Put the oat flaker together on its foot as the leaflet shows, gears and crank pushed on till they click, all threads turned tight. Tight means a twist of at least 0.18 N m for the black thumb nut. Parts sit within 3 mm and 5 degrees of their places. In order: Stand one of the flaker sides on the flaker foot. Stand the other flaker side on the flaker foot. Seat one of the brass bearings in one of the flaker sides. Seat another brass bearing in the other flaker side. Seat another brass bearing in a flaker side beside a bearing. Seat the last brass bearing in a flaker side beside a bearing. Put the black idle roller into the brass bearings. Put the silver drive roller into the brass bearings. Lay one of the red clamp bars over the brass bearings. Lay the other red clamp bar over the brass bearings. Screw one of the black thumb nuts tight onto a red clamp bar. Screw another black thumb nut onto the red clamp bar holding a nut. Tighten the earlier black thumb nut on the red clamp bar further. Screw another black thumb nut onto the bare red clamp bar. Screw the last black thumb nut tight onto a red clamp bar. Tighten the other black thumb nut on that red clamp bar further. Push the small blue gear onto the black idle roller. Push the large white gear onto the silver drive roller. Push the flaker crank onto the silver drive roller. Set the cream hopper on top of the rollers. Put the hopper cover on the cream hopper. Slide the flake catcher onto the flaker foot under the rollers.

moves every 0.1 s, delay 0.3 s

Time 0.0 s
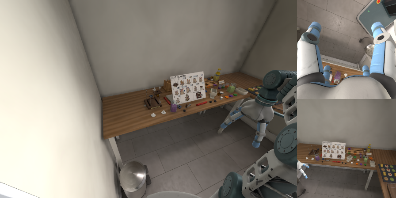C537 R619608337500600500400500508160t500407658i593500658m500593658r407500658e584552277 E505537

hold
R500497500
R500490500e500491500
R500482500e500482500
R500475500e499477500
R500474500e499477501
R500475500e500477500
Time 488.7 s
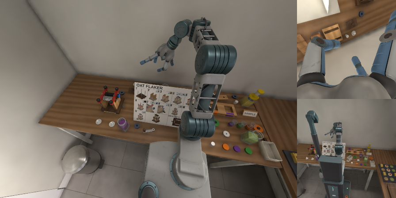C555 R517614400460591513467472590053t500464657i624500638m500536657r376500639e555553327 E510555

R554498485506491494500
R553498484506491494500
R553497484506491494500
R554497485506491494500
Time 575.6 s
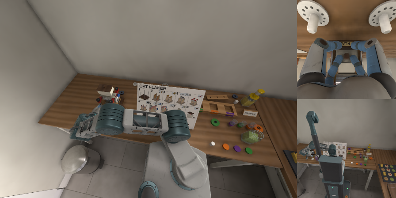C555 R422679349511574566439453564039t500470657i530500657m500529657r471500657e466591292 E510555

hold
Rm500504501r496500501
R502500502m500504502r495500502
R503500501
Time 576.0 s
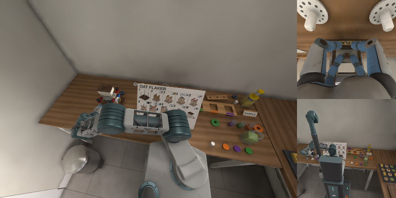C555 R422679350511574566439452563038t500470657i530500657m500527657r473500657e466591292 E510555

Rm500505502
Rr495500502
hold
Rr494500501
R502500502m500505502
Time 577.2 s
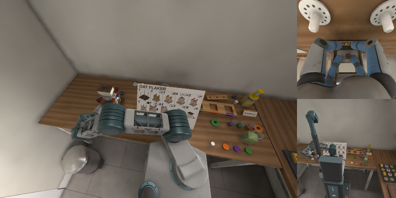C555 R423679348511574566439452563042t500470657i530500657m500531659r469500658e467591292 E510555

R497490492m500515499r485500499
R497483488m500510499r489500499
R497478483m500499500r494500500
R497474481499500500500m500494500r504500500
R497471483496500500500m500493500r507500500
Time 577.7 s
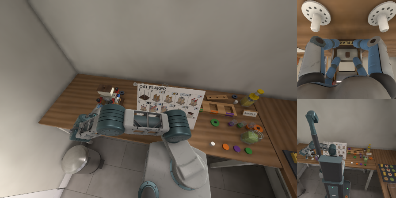C555 R422677347511574566439452564063t500461657i538500657m500543658r458500658e467590290 E510555

R498468486493500501500r507500500
R499464490488501502500
R499462492485501502500
R499462494483500503500r501500500
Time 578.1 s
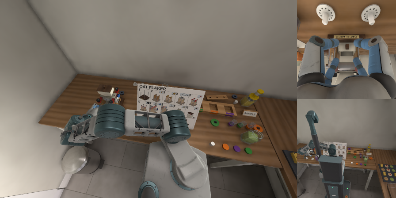C555 R421666339510576564439454564062t500460657i539500657m500542657r456500658e469583287 E510555

R499465494484500503500
R500472496487500502500
R499482497491500501500
R499492499
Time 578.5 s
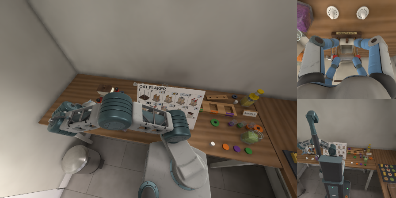C555 R420651335508588548441465573061t500460657i540500657m500540657r460500657e476571291 E510555

hold
hold
hold
hold
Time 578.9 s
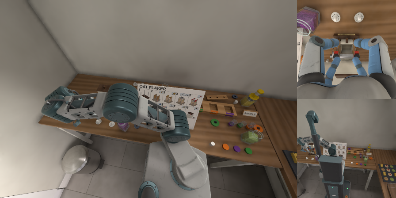C555 R420643333506593536441474577061t500460657i540500657m500540657r460500657e479567294 E510555

hold
hold
hold
hold
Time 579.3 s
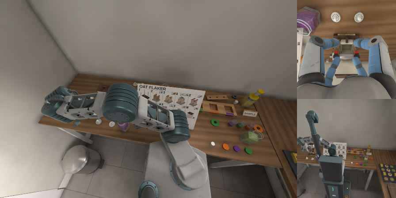C555 R420643333506593536441474577061t500460657i540500657m500540657r460500657e479567294 E510555

hold
hold
hold
hold
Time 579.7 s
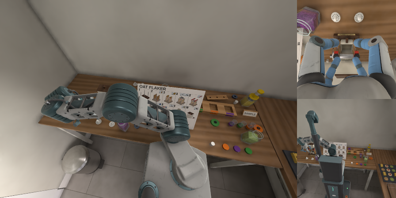C555 R420643333506593536441474577061t500460657i540500657m500540657r460500657e479567294 E510555

done
